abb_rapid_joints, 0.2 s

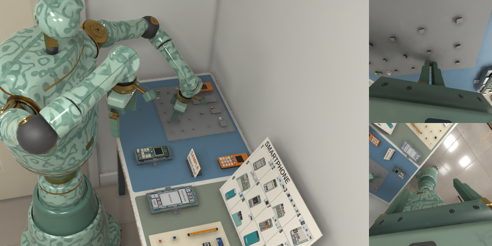R joints 138 36 -95 108 -93 123 -149, 348 -138 510, 0 0 -100, 0 -100 0, 110. L joints 57 68 -86 92 108 -88 57, 334 419 33, -28 -3 -96, 11 -99 0, 7. Torso joints 393. Base. Camera 761 -1052 1465, -18 70 -69, 95 31 7
T_ROB_R: MoveAbsJ [137.8,36.0,-94.9,108.0,-92.5,122.6,-148.9], vmax, fine, tool0;
T_ROB_R: g_MoveTo 110.0;
T_ROB_L: MoveAbsJ [56.6,67.6,-86.2,92.2,108.4,-87.5,56.9], vmax, fine, tool0;
T_ROB_L: g_MoveTo 7.2;
Set_torso [393.4];
Set_base [0.0,0.0,0.0];

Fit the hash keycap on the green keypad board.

T_ROB_R: MoveAbsJ [137.8,36.1,-94.9,108.1,-92.5,122.6,-148.9], vmax, fine, tool0;
T_ROB_L: MoveAbsJ [58.5,67.9,-86.7,99.9,106.0,-91.1,61.5], vmax, fine, tool0;
Set_base [0.1,0.3,0.0];
